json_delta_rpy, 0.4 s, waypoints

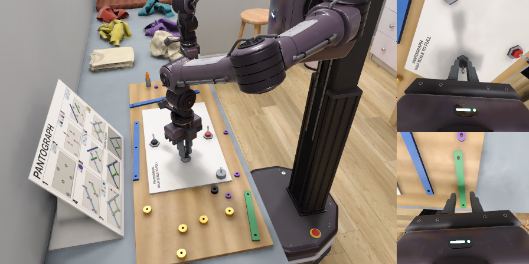R 371 -343 844, 0 0 -100, 14 -99 0, 33. L 467 154 831, 0 0 -100, -86 -50 0, 18. Base. Camera 540 924 1541, -12 -77 -63, -98 18 -3

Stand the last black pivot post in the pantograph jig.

{"right": {"position": {"x": 0.8, "y": 2.6, "z": 0.4}}, "left": {"position": {"x": -0.3, "y": 0.7, "z": -0.3}, "grip": 0.00}, "base": {"forward": -0.2, "left": -0.2, "turn_left": 0.0}}
